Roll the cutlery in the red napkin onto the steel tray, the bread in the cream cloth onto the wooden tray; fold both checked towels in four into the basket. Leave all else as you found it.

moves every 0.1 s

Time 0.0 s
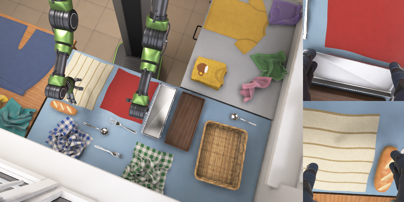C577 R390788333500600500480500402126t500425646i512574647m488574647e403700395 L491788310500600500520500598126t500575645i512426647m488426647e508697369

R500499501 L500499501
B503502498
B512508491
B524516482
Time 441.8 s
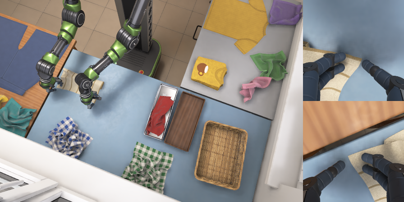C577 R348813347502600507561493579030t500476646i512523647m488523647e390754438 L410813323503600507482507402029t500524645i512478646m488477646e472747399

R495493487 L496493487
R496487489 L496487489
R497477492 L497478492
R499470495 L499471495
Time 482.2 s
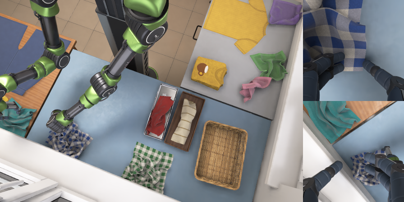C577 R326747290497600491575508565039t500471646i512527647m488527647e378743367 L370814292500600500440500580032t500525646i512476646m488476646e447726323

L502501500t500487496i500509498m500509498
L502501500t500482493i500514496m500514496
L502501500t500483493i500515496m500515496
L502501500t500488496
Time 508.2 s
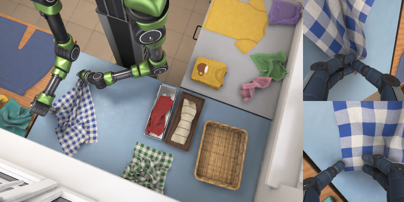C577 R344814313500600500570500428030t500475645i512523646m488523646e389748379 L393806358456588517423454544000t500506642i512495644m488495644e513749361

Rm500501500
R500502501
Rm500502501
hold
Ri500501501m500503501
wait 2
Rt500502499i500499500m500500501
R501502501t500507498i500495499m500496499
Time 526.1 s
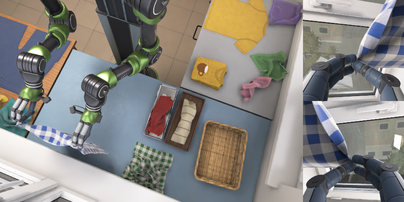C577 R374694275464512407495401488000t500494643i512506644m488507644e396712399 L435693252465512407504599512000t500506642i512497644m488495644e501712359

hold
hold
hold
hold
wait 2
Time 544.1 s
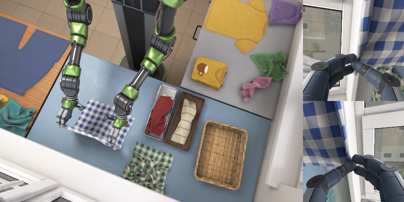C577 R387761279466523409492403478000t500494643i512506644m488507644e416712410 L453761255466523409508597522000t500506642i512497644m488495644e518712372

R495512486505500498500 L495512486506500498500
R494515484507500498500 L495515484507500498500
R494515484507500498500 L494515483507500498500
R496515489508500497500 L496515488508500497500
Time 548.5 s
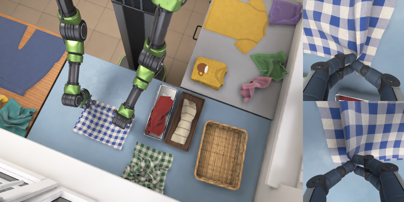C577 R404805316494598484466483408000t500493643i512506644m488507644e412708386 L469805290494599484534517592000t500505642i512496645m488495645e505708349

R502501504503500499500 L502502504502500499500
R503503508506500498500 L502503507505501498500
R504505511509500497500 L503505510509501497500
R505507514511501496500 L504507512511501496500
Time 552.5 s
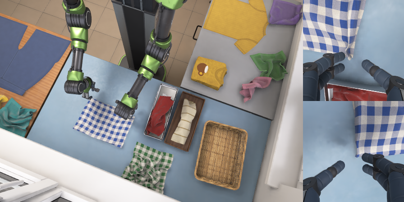C577 R410797333495599487465486407031t500476645i512523646m488523647e415712405 L473798302495599486535515593030t500524646i512477647m488477647e513711363

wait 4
R500500501
hold
hold
R500499499500502500500 L500499501500502500500
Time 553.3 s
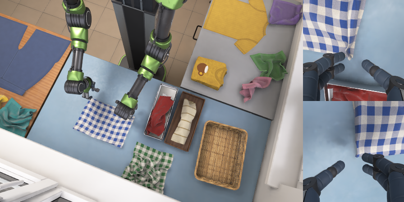C577 R410797333495599487465486407031t500476645i512523646m488523647e415712405 L473798302495599487535514593030t500524646i512477647m488477647e512711363

R500498497499504499500 L500498500499504499500t500501500
R500495493497508498500 L500497499499509499500
R501493490495512498500 L500496498499513498500
R502490487493517497500 L500496497498517498500
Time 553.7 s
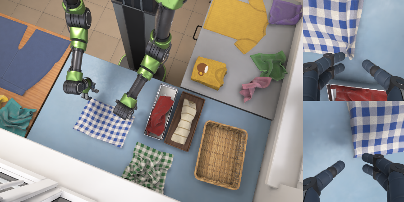C577 R410796331495599485458484410031t500476645i512523646m488523647e415712405 L473797302495599486542514590031t500525646i512477647m488477647e512711363

R502488485492520497500t500499500i500501500m500501500 L500495497498520497500i500499500m500499500
R502487483491522497500 L500494497498522497500
R502486482491523497500 L500494496498523497500t500501500
R502487482491523497500 L500494496498524497500
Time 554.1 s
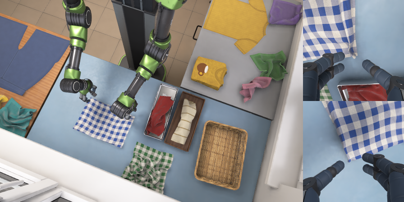C577 R410793326494597478441479422032t500475646i512524647m488524647e415712407 L473796301495599486559515580031t500525646i512476647m488476647e512711363

R502486481491523496500 L499494496497524497500m500499500
R502487482491523496500 L499494496497524496500
R502486481491523496500 L500494496497524496500
R502487482492523496500 L500495496498523496500
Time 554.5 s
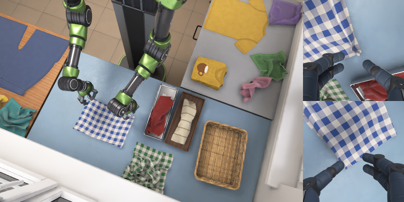C577 R411789320491595471423475441032t500475646i512524647m488524647e415712409 L473794299494599484578514561033t500526646i512476647m488476647e511711364

R502488481493523495500t500499500i500501500m500501500 L500496496499523497500i500499500
R503491481495522493500 L500497495500522497500
R502493481496521491500 L499499495501522497500
R502494480498520490500 L499500495502522497500
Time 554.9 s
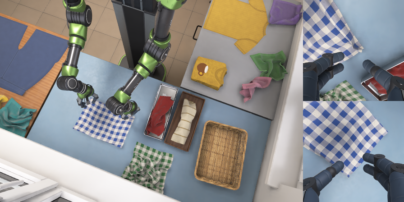C577 R411786313489594467409478466034t500474646i512525647m488525647e415712409 L473793297494599485592511537033t500526646i512475647m488475647e511711364

R502495480499520489500 L499502495502522497500
R502496480500520488500 L499502495503521497500
R502497481500520487500 L499502495503521497500
R502497481500520487500 L499502495503521497500
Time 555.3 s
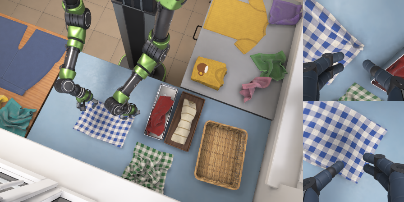C577 R412785306494595468401490487034t500474646i512525647m488525647e414712405 L472794295494599490599507515033t500526646i512475647m488475647e510711363

R502497481500519487500 L499503495503521497500
R502497481501519487500 L499503495503521496500
R502497481500519487500 L499503494503521496500
R502497480500520487500 L499503495503521497500
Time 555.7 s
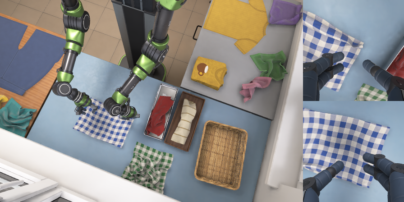C577 R413784300501595470400504508034t500474646i512525647m488525647e413711400 L472795294496600495600503492033t500526646i512475647m488475647e508711361

R502497481500520487500 L499503495503520497500
R502497482500518488500 L499502495503519497500
R502497484500516489500 L499502496502517497500
R501498488500512492500 L499501497502514498500
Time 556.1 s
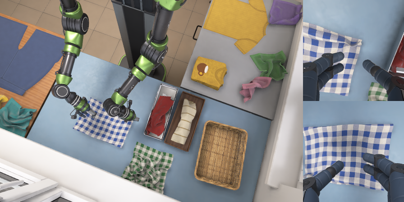C577 R413783294507595469405515526034t500474646i512525647m488525647e412711397 L471796292498600498597501474033t500526646i512475647m488475647e507710360

R501498492500509494500 L499501499501510499500
L500500499
hold
hold
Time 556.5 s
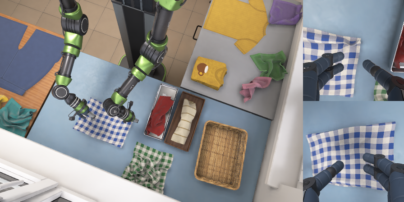C577 R413783292510594469409521535034t500474646i512525647m488525647e412711396 L471796291500600500593500463033t500526646i512475647m488475647e507710360

R500499500
hold
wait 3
R500499502 L499499501
R499499503500501500500 L498499502 B500500502
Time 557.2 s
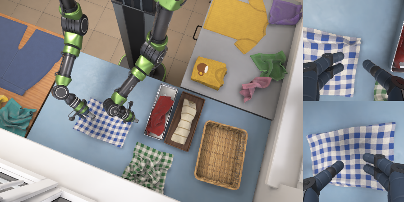C577 R413783292510594469409521535034t500474646i512525647m488525647e412711396 L471796291500600500593500463033t500526646i512475647m488475647e507710360

R497499504 L496499502500501500500 B500500504
R495500504500502500500 L495500502 B501500506
R493500505 L494500501500502500500 B501500507
R491500506500502500500 L492500501500502500500 B501500509
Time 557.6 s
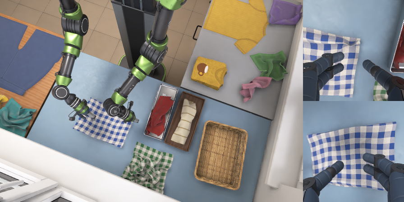C577 R414783291510594469409522535034t500474646i512525647m488525647e412711396 L471796291500600500593500464033t500526646i512475647m488475647e507710360

R490499507500503500500 L490499501500503500500 B500500510
R488499509500503500500 L488499502500503500500 B501500512
R487499510500503500500 L486499503500504500500 B501500513
R485499510500504500500 L485499503500504500500 B501501514
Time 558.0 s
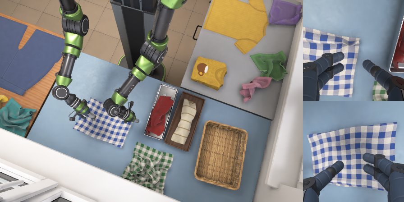C577 R414783291510594469409522535034t500474646i512525647m488525647e412711396 L472796291500600500593500464033t500526646i512475647m488475647e507710360

R484500510500504500500 L483500503500504500500 B501501515
R482500512500505500500 L482499503500504500500 B501500517
R481500513500505500500 L480499503500505500500 B501500518
R479499514500505500500 L479499503500505500500 B501500519
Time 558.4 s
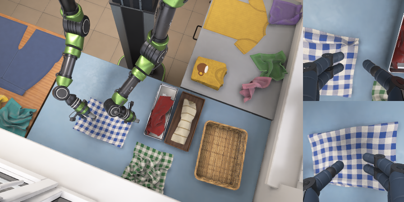C577 R415783291511594469409522535034t500474646i512525647m488525647e413712395 L472796291500600500593500464033t500526646i512475647m488475647e507709359

R478499515500505501500 L478499504500506500500 B501500520
R477499515500506501500 L477499504500506501500 B501500521
R476500516500506501500 L476499504500506501500 B502501522
R476500516500506500500 L475500504500506501500 B502501523
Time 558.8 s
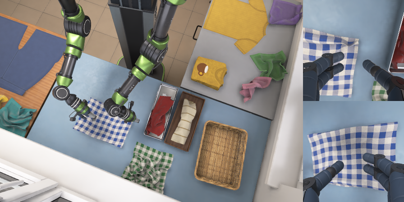C577 R415783291510594469409521535034t500474646i512525647m488525647e415712395 L472796291500600500593500464033t500526646i512475647m488475647e507708359

R475499516500506500500 L475500504500506500500 B502501524
R475499517500506500500 L474500504500506500500 B501500524
R474499518500507500500 L473499504500506500500 B501500524
R473499518500507500500 L473499505500507500500 B502500524
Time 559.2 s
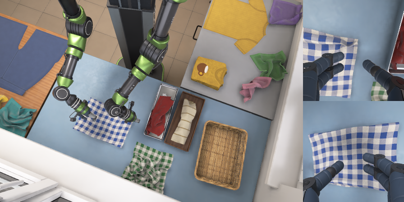C577 R415783291511594469409522534034t500474646i512525647m488525647e417712394 L473796291500600500594500465033t500526646i512475647m488475647e507707359

R472500519500507500500 L472498504500507500500 B502501525
R472499517500507501500 L472500504500507500500 B502501525
R473500518500507501500 L472500503500507501500 B501500525
R474499518500507501500 L472499504500507501500 B502500525
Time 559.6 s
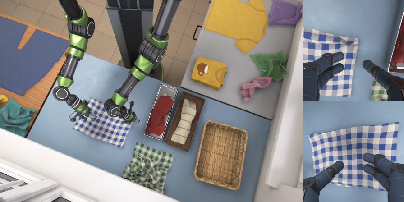C577 R415783290511594469409522534034t500474646i512525647m488525647e419712394 L473796291500600500594500465033t500526646i512475647m488475647e506705358

R473499518500507500500 L472499505500507500500 B502500525
R473499518500507500500 L472499505500507500500 B502501524
R473500517500507500500 L473500505500506500500 B501501524
R474499517500506500500 L474499504500506500500 B501500524
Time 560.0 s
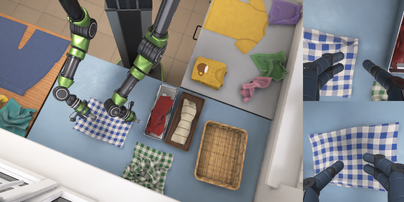C577 R415783290511594469409522534034t500474646i512525647m488525647e422712392 L473796291500600500594500465033t500526646i512475647m488475647e505703358

R475499517500506501500 L475499504500506501500 B501500523
R475499517500506501500 L475499504500506500500 B502500522
R476500516500506501500 L476499504500506500500 B502501521
R477500515500506500500 L477499503500506500500 B501500521
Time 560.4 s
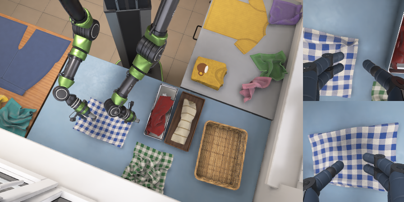C577 R415783290511594469409522534034t500474646i512525647m488525647e425712391 L473796291500600500594500465033t500526646i512475647m488475647e503700357

R479500515500506500500 L478499503500506501500 B501500520
R480499515500505500500 L479499504500505501500 B501500519
R481499514500505500500 L480499504500505500500 B501501517
R482499512500505501500 L482499504500505500500 B501501516
